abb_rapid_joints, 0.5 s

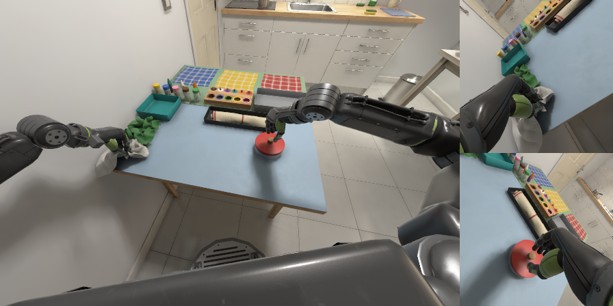R joints 81 63 -79 124 59 -72 54, 462 -220 118, -1 0 -100, 99 16 -1, 28, tips 15 25 125, 21 69 125, 4 69 125, -13 68 122, -27 71 109. L joints 64 72 -68 105 76 -54 10, 497 321 69, -1 -1 -100, -92 40 1, 0, tips 14 -41 125, 22 -52 126, 5 -51 125, -13 -47 122, -28 -49 110. Torso joints 336. Base. Camera 96 -10 517, 60 -9 -79, -14 -99 0
T_ROB_R: MoveAbsJ [80.6,63.4,-78.7,123.8,59.2,-71.8,54.2], vmax, fine, tool0;
T_ROB_R: g_MoveTo 28.4;
T_ROB_R: Set_thumb [15.4,25.2,124.6];
T_ROB_R: Set_index [20.9,68.8,125.5];
T_ROB_R: Set_middle [4.0,68.5,125.5];
T_ROB_R: Set_ring [-12.7,68.5,121.9];
T_ROB_R: Set_little [-27.4,71.1,109.5];
T_ROB_L: MoveAbsJ [64.2,71.7,-67.7,104.9,76.3,-53.7,10.4], vmax, fine, tool0;
T_ROB_L: g_MoveTo 0.0;
T_ROB_L: Set_thumb [14.1,-40.8,124.7];
T_ROB_L: Set_index [21.8,-52.5,126.3];
T_ROB_L: Set_middle [4.9,-50.7,125.3];
T_ROB_L: Set_ring [-12.5,-46.9,121.7];
T_ROB_L: Set_little [-27.7,-49.1,109.6];
Set_torso [335.9];
Set_base [0.0,0.0,0.0];

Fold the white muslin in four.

T_ROB_R: g_MoveTo 28.3;
T_ROB_R: Set_thumb [15.3,24.9,124.6];
T_ROB_R: Set_index [20.8,69.4,125.5];
T_ROB_R: Set_middle [4.1,68.7,125.1];
T_ROB_R: Set_ring [-12.7,68.5,121.8];
T_ROB_R: Set_little [-27.4,71.2,109.5];
T_ROB_L: MoveAbsJ [64.9,71.3,-67.3,105.8,75.9,-55.0,11.7], vmax, fine, tool0;
T_ROB_L: g_MoveTo 0.2;
T_ROB_L: Set_thumb [20.6,-82.6,99.3];
T_ROB_L: Set_index [18.2,-25.7,113.2];
T_ROB_L: Set_middle [5.1,-39.0,118.7];
T_ROB_L: Set_ring [-12.5,-46.8,121.7];
T_ROB_L: Set_little [-27.6,-49.5,109.5];
